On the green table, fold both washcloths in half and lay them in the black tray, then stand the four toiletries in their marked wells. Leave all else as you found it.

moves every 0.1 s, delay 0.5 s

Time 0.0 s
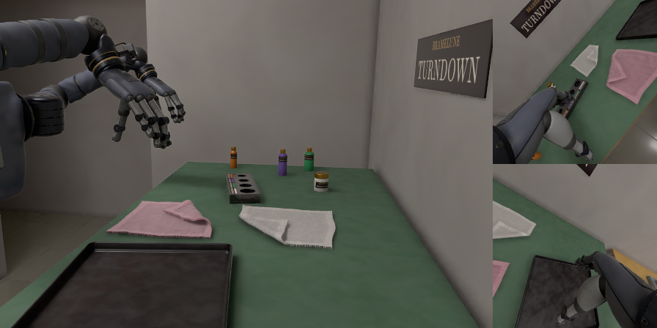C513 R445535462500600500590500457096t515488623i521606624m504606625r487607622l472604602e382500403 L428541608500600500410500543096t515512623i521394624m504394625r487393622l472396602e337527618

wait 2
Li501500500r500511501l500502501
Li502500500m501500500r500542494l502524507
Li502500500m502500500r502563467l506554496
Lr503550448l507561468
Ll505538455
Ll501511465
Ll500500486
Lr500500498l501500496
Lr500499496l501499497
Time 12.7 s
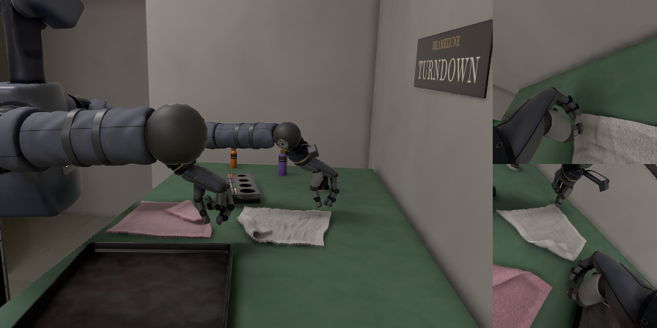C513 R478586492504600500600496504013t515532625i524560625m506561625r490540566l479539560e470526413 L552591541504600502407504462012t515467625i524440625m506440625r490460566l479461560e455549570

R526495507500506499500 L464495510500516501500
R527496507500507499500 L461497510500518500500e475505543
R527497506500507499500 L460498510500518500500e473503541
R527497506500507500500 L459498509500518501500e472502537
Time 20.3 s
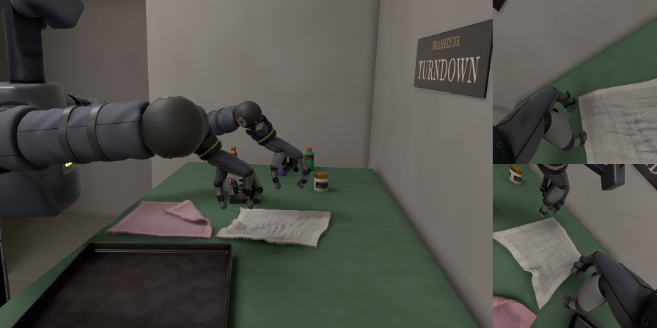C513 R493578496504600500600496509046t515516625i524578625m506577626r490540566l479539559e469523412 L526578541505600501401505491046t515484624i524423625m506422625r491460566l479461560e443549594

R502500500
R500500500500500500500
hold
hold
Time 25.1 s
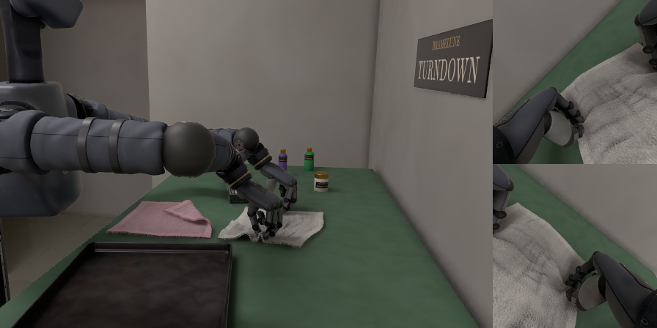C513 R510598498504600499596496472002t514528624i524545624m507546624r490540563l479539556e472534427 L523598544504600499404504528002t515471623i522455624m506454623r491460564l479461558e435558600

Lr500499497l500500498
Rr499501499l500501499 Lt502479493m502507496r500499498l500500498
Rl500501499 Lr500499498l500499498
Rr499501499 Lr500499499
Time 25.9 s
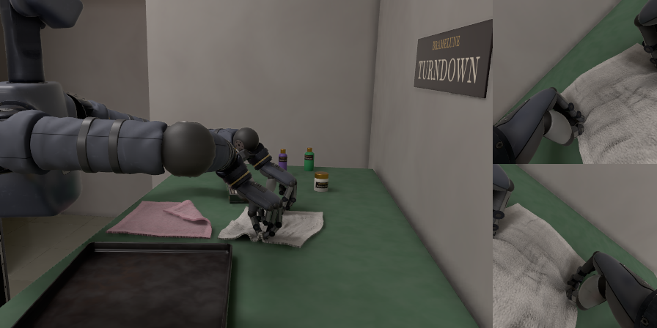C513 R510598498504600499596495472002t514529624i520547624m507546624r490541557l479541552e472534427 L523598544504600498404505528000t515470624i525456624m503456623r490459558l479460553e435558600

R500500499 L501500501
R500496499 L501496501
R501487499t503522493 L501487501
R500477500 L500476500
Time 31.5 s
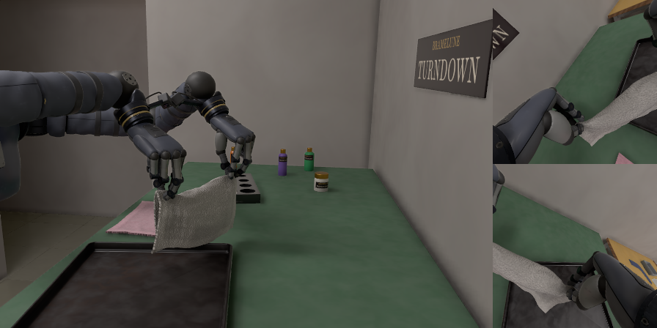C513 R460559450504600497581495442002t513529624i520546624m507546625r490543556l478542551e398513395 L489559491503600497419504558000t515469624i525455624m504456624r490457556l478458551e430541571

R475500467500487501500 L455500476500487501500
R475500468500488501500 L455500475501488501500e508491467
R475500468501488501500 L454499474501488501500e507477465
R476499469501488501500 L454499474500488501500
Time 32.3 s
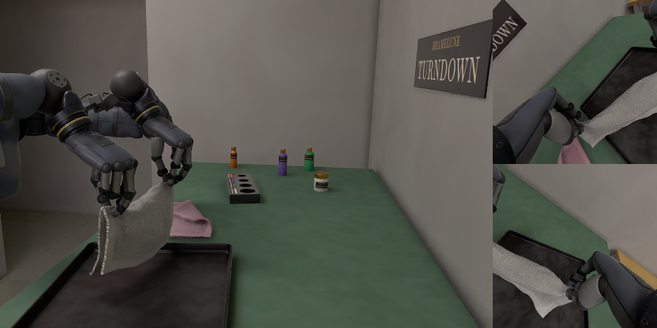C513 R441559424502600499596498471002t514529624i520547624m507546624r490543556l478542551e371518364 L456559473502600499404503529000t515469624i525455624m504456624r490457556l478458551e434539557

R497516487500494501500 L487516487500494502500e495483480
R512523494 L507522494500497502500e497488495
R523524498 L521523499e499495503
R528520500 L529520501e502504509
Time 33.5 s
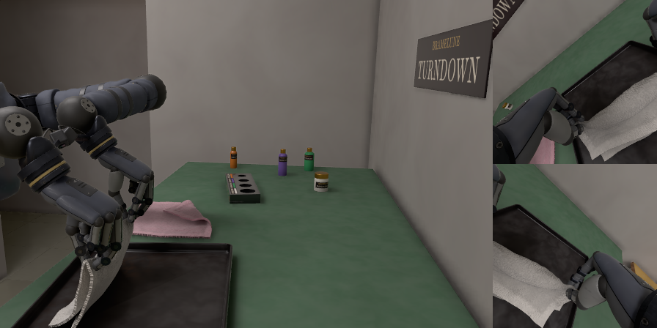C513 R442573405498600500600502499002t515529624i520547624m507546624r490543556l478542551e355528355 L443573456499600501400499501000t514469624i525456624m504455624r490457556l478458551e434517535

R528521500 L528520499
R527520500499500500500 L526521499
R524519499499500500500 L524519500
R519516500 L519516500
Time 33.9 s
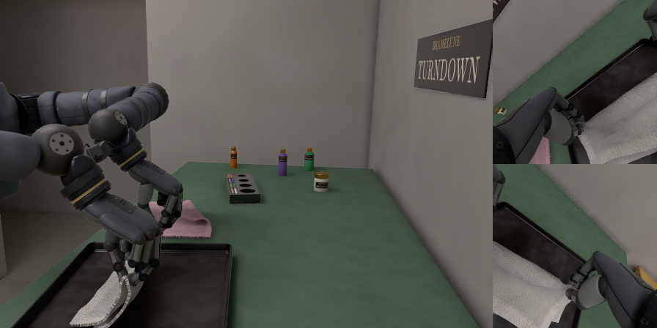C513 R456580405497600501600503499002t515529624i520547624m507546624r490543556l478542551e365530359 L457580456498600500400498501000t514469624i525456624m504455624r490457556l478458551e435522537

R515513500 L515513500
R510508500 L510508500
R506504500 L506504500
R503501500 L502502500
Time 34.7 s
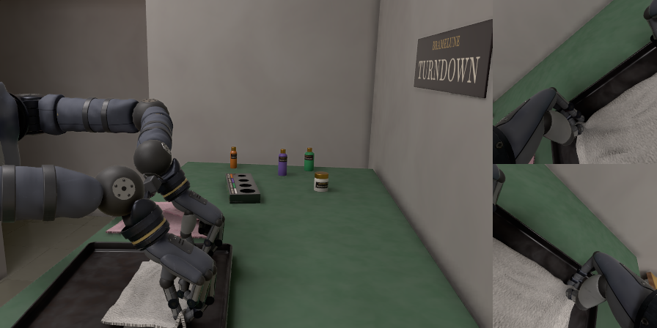C513 R475594404496600500600504499002t515529624i520547624m507546624r490543556l478542551e380537370 L476594455497600501400497501000t514469624i525456624m504455624r490457556l478458551e435532534

Rt502516495i501495498m498497497r500499502l500499501 Lt502485495i497501499m502501498r500501502l500501501
R500499500t501505499i503508501m500510500r500498505l500499503 L500499500t501496499i500489502m502488501r500501503l501501503
Rt500498500i503519501m501517500r500496507l501497506e500497500 L500498500t501504501i500478503m502480502r500502508l501503506
R500497500t500495501i502520500m500520501r500498507l501498507 L500497500t500507501i501481500m500480501r500501505l501502507
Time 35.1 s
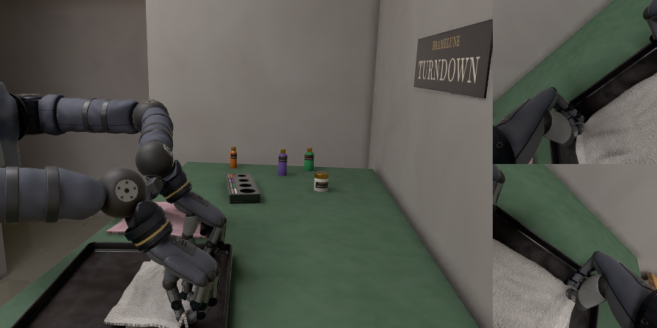C513 R476595404497600500600503499002t515529624i520547624m507546624r490543556l478542551e381537370 L476595455497600500400497501000t514469624i525455624m504455624r490457556l478458551e435533534

R499493500m499514501 L500493500i499486499
R499487500i500505500m499506501r500501503 L500487500t500503500i499496499m500495500r500500502l500500502
R500476500r500500502 L500476500m500499500l500500501
R500466501t500501500m500499500r500500501 L500466501r500500502
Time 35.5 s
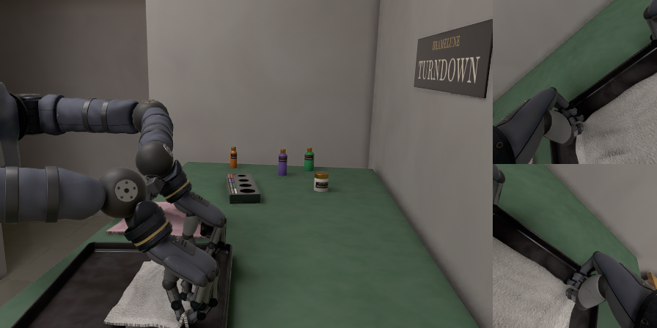C513 R476594404497600500600503499003t515530624i522549625m506549624r490542558l478541552e381537370 L476594455497600500400497501001t515467623i524451625m506451624r490458558l478459552e435533534

R500460501t500501500 L500460501m500501500r500500502e499479501
R500459500 L499459500e498478500
R500460500 L499460499e497478500
R500463500 L500463500
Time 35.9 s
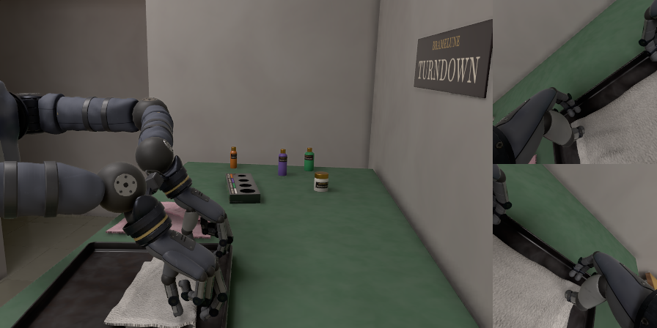C513 R476592404497600500600503499027t515526625i524568625m506568625r490540565l479539559e380535370 L477591455497600500400497501026t515474624i524432625m506432625r490459563l479461559e435531534

R500472500 L500472500
R500481501e500487502 L500482500
R500491500e500492501 L500491500
hold
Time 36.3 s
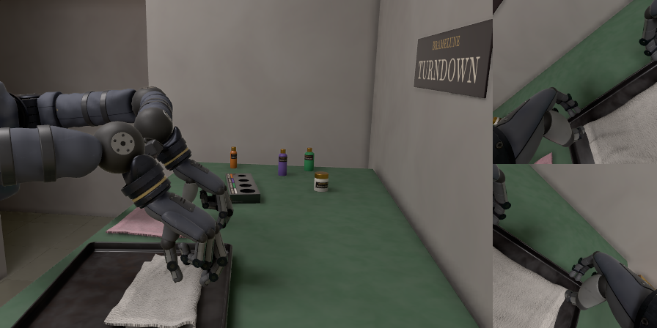C513 R476576404497600500600503499026t515526625i524567625m506567625r490540566l479539559e380529370 L476576455497600500400497501026t515474624i524433625m506433625r490460566l478461559e435523535

hold
hold
B500500501
B499500509
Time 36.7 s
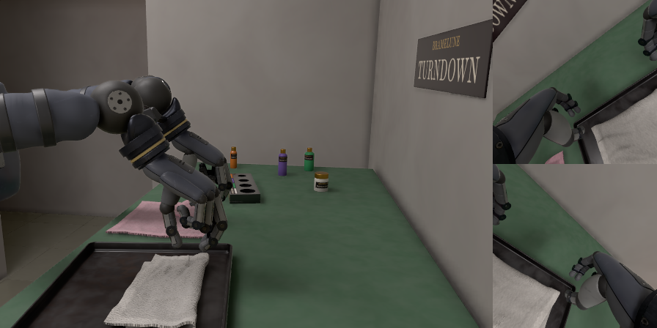C513 R476563405497600500600503499026t515526625i524567625m506567625r490540566l479539559e380523370 L476563455497600500400497501026t515474624i524433625m506433625r490460566l478461559e434517535

B496500523
R500500502 L500500502 B493500539
R500499504 B491500553
L500499503 B490499563
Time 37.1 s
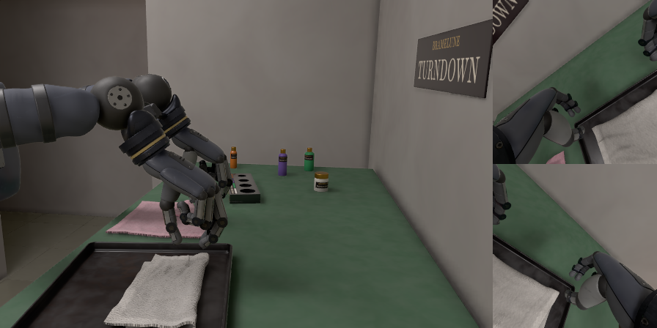C513 R476563404497600500600503499026t515526625i524567625m506567625r490540566l479539559e380522370 L476562455497600500400497501026t515474624i524433625m506433625r490460566l478461559e434516535

R500499502 L500500502 B489499569
B489499569
B489499566
B490499560
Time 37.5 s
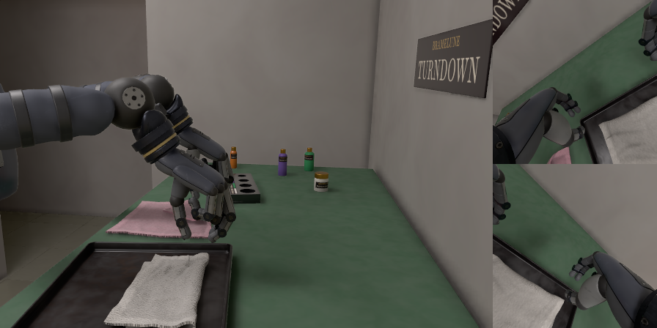C513 R479563414497600500600503505026t515526625i524567625m506567625r490540566l479539559e386522375 L477563465497600500400497495026t515474624i524433625m506433625r490460566l478461559e429516542

B492499549
B495500536
R501501498 L501500498 B497500520
R501501497
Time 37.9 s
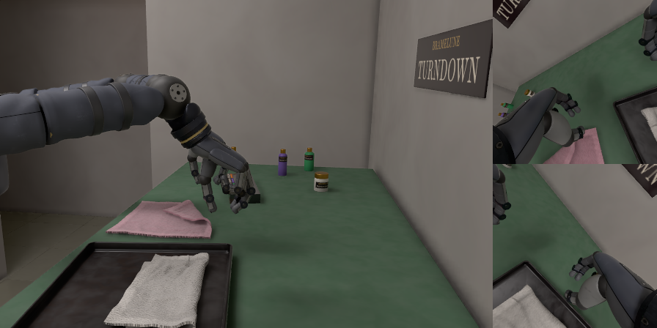C513 R487563448497600499597504525026t515526625i524567625m506567625r490540566l479539559e404522391 L474563498497600500403497475026t515474624i524433625m506433625r490460566l478461559e412517563

R500500497 L501500497
hold
hold
hold
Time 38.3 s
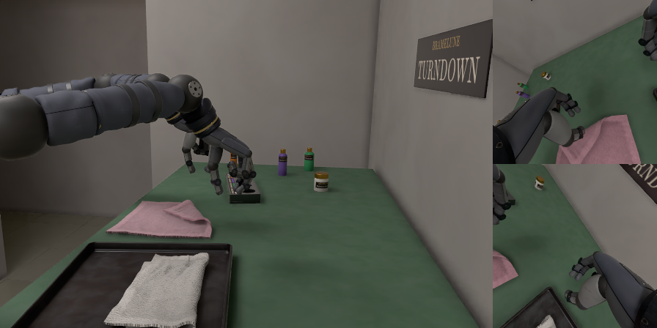C513 R488562475497600498592503539026t515526625i524567625m506567625r490540566l479539559e415522405 L468563522497600499408497461026t515474624i524433625m506433625r490460566l478461559e397517577

R500500500
hold
hold
hold
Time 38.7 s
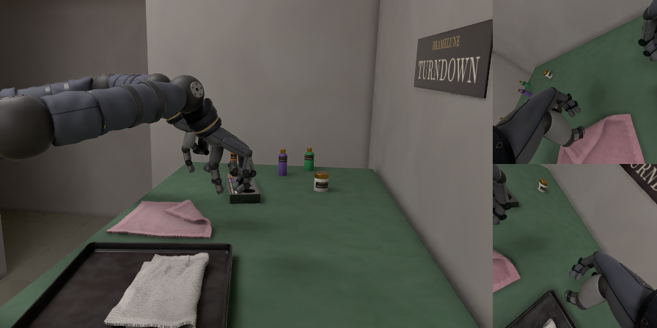C513 R488563476497600498592503540026t515526625i524567625m506567625r490540566l479539559e415522405 L468563522497600499408497460026t515474624i524433625m506433625r490460566l478461559e396517577

R494501504500502500500t500497500i500503500m500503500 L497501504500502500500t500504500i500496500m500496500
R487503508500504499500t500489500i500510500m500510500 L493503509500504500500t500510500i500490500m500489500
R476505514500506499500m500510500 L487506516500506499500m500490500
R467507519500508499500 L483508522500509498500i500494500
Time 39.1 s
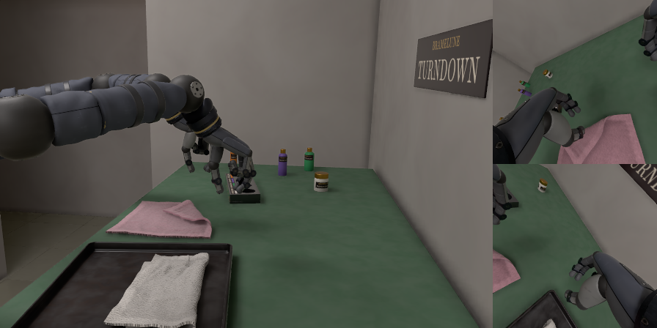C513 R488563476497600498592503540026t515526625i524567625m506567625r490540566l479539559e415522405 L468563522497600499408497460026t515474624i524433625m506433625r490460566l478461559e396517577

R461509522500510499500 L480509526500510499500
R460510524500511499500 L479509528500511499500
R460510524500512499500 L479509528500511499500e476504537
R460509523500512499500 L479510528500511499500
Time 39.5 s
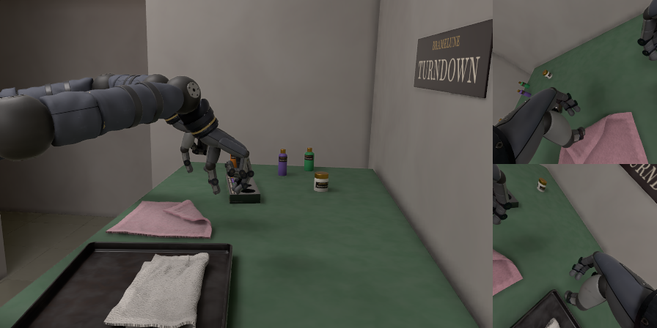C513 R486563477497600499593503538033t515523625i524571625m506571625r490540566l479539559e415522405 L466563524497600499407497463034t515478624i524428625m506428625r490460566l478461559e395517580

R459509523500511499500 L479510527500511499500
R459510524500511499500 L479511527500511499500
R460510524500511499500 L480510528500511499500
R460510523500511499500 L480509528500511499500
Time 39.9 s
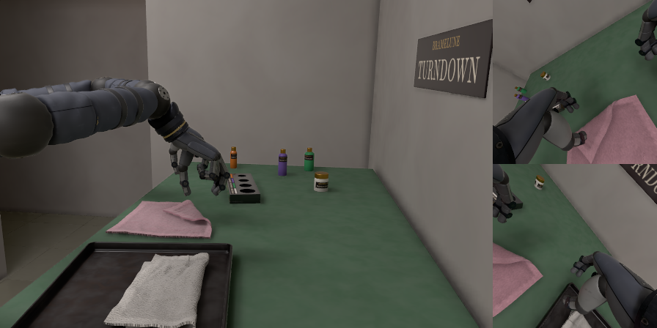C513 R470567486499600499597501524047t515516625i524577625m506578625r490540566l479539559e415521405 L458567535500600500403499476046t515484624i524423625m506422625r490460566l478461559e387520595

R461510522501511499500 L480509526500511499500
R464509521501510499500 L481509524500510498500
R473506516500508499500 L486507518500508499500
R483504510499505500500 L491504512500505500500e484501509
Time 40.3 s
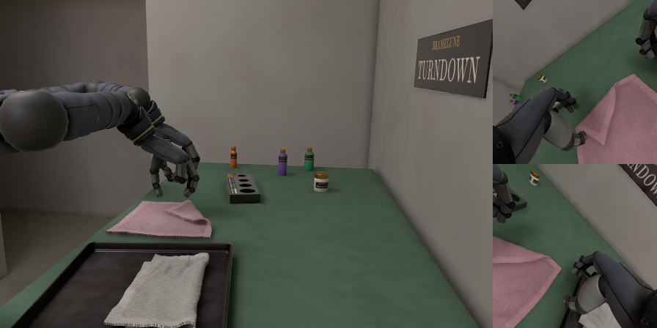C513 R453571496502600499600498507047t515516625i524577625m506578625r490540566l479539559e418521413 L449571546502600500400502492046t515484624i524423625m506422625r490460566l478461559e375523610

R492502504500502500500 L496501505e492496504
Le498498501
L500500499500500500500
hold
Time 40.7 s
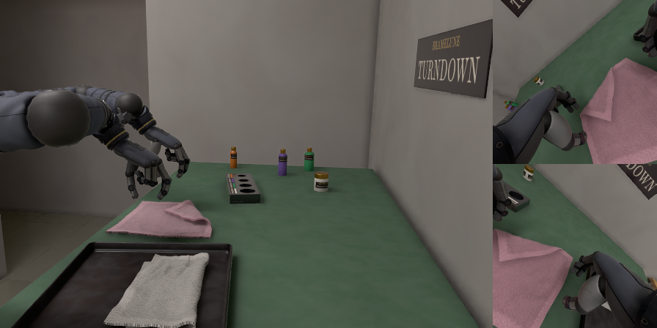C513 R436575505504600500600496491047t515516625i524577625m506578625r490540566l479539559e422521427 L441575558504600500400504508046t515484624i524423625m506422625r490460566l478461559e361527621

hold
hold
hold
R501501493t500505500i500496500m500496500
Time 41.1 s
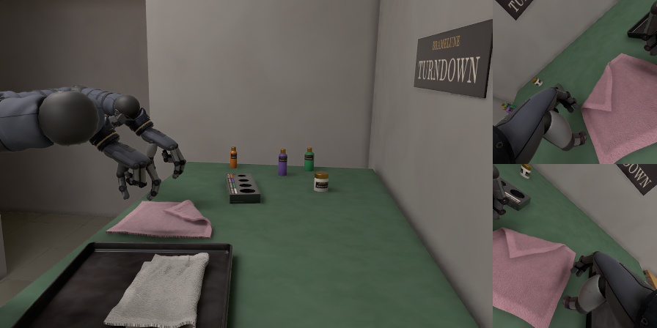C513 R431577508505600500599495487047t515516625i524577625m506578625r490540566l479539559e422522433 L438576561504600499401504513046t515484624i524423625m506422625r490460566l478461559e357527624

R502501484500501500500t500513500i500488500m500488500
R502502471t500513500i500488500m500488500
R503503459t500512500i500488500m500488500
R504504452t500504499i500498500m500498500
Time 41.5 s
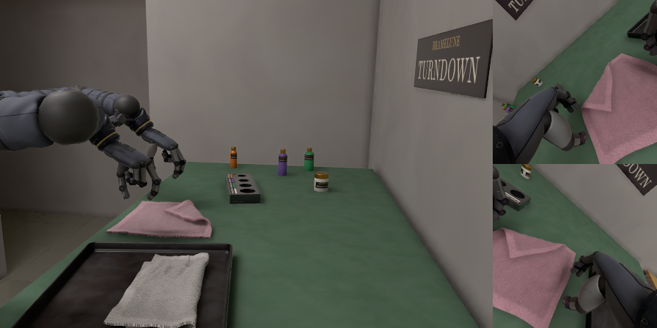C513 R431576508505600500599495487047t515516625i524577625m506578625r490540566l479539559e422522433 L438577561504600499401504513046t515484624i524423625m506422625r490460566l478461559e357528624

R505503450500501500500t500508498i500496499m500496499r500500498l500501499
R505503450t500500499i500499500m500499500r500501500l500500501
R504503451t500504499i500496499m500496499r500500499l501500500
R504504450499501500500t500499501i500499500m500498500r500500501l500500501
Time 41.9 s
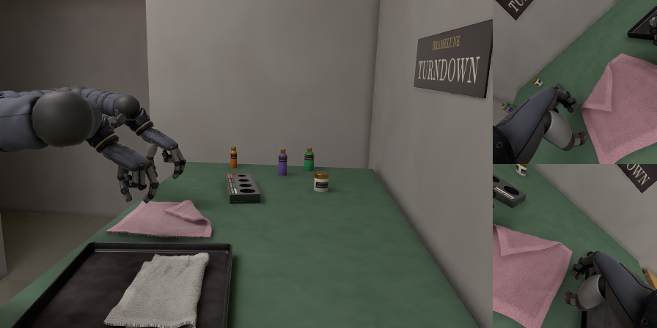C513 R432577501505600500599495486027t515526625i524568625m506568625r490540566l479539559e421522426 L439577561504600499401504513046t515484624i524423625m506422625r490460566l478461559e357528624

R505504450t500501500
R505504450500501501500t500499501i500500501
R504503450t500502500i500499500m500499500
R504503450500501500500t500498500i500501500m500501500
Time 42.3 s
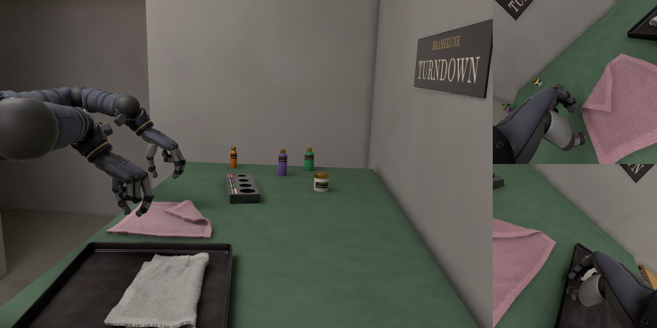C513 R434578480505600500599495485013t515534623i524562625m506562625r490540565l479539559e414523404 L439577561504600499401504513046t515484624i524423625m506422625r490460566l478461559e357528624

R504504450t500499500i500499500m500501500
R505504450i500500501
R505503450500501500500
R504503451m500499500
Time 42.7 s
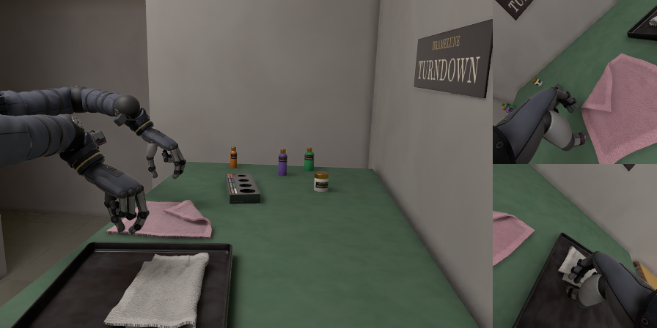C513 R437580459504600499599496484012t515534624i524561625m506560625r490540566l478539560e400526382 L439577561504600499401504513046t515484624i524423625m506422625r490460566l478461559e357528624

R504504451500501500500i500500499
R504507453
R504510457
R503515469499501500500
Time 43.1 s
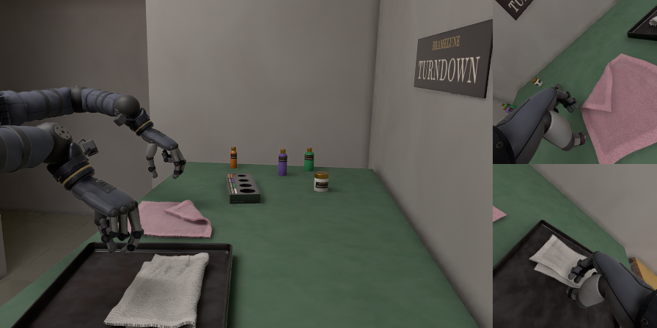C513 R439582437504600499599496484013t515533624i524561626m506561625r490540566l478539560e380530367 L439577561504600499401504513046t515484624i524423625m506422625r490460566l478461559e357528624

R501520481
R501520492
R500517498
R500514500
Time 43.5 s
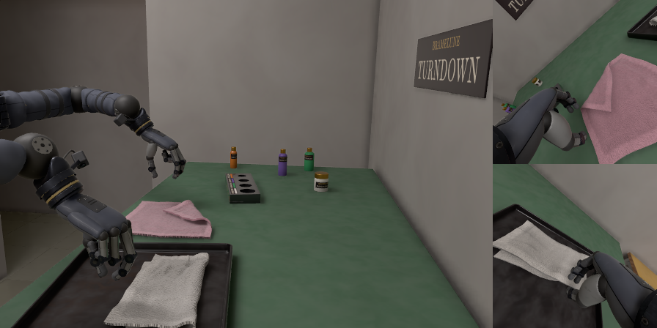C513 R441584416504600500598496482012t515533624i524560625m506560625r490540566l478539560e361533359 L438577561504600499401504513046t515484624i524423625m506422625r490460566l478461559e357528624

R500512500
R500508500
R500505500
hold
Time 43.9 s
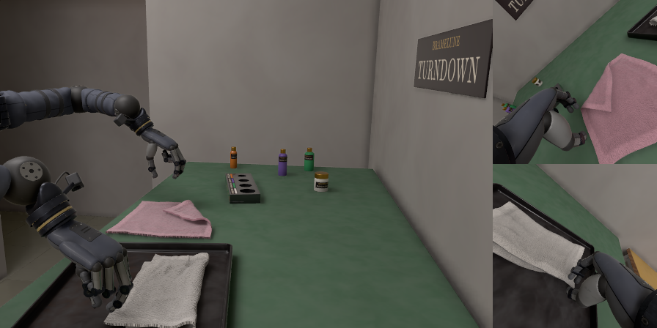C513 R442591407504600499598496482012t515533624i524561625m506560625r490540566l478539560e355533358 L439577561504600499401504513046t515484624i524423625m506422625r490460566l478461559e357528624

Rm500501501
R500503500i500500501
hold
Ri500501501m500502501
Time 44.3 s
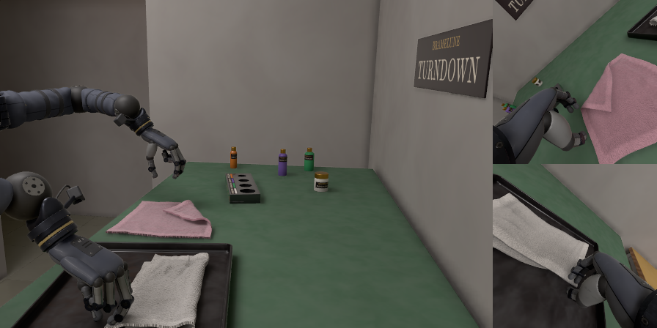C513 R442596406504600499598496482012t515533624i524560625m506560625r490540566l478539560e356534358 L439577561504600499401504513046t515484624i524423625m506422625r490460566l478461559e357528624

hold
R501503499
R502502496500499501500i500502500m500502501
R504502494500497500500m500503501
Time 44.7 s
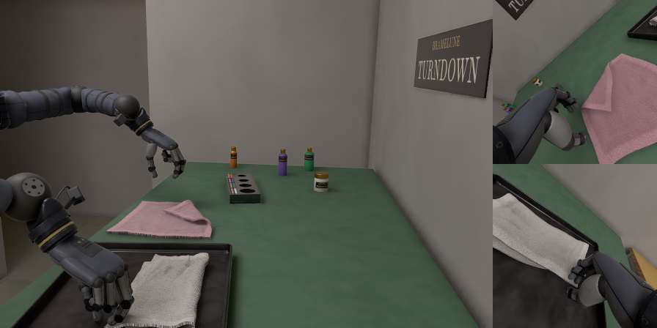C513 R442597406504600499598496482012t515533624i524560625m506559625r490540566l478539560e356534358 L438577561504600499401504513046t515484624i524423625m506422625r490460566l478461559e357528624

R505502492500496500500i501503501
R506502491500496500500
R507502491500495501500i501503501
R507501491500495501500
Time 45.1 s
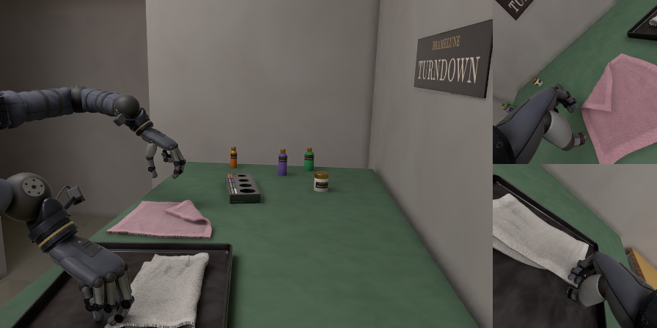C513 R442596406504600499598495482012t515533624i523559625m506560625r490540566l478539560e356534358 L438577561504600499401504513046t515484624i524423625m506422625r490460566l478461559e357528624

R505501492500496500500
R504500494500497500500
R502494497i500502500
R501486498
